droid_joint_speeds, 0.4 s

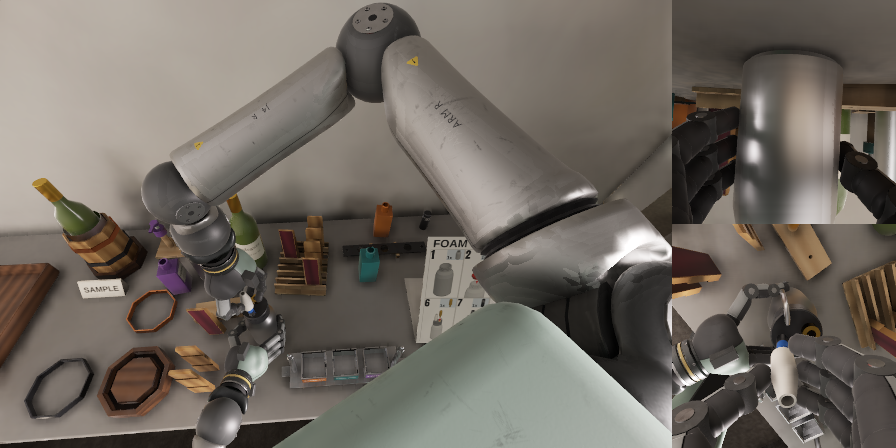R joints 104 9 -112 108 -68 7 -122, 440 -8 238, 1 -2 -100, 62 -78 3, 17, tips 0 -18 144, 23 13 146, 0 16 147, -23 14 146. L joints 0 31 -61 103 19 -16 -71, 448 -18 66, 73 -56 -40, 61 79 1, 67, tips 0 45 145, 23 -39 146, 0 -39 146, -23 -37 146. Torso joints 845. Base. Head -30 50. Camera 121 -38 788, 55 -32 -77, -50 -87 0

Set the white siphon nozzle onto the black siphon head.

[-0.03, -0.13, -0.02, -0.07, -0.09, -0.05, 0.23, 0.99, 0.000, 0.000, 0.000, 0.000, 0.000, 0.000, 0.000, 0.000, 0.000, 0.000, 0.000, 0.000, 0.00, 0.00, 0.00, 0.00, 0.00, 0.00, 0.00, 0.59, 0.000, 0.000, 0.000, 0.000, 0.000, 0.000, 0.000, 0.000, 0.000, 0.000, 0.000, 0.000, 0.000, 0.000, 0.000, 0.000, 0.00, 0.00]
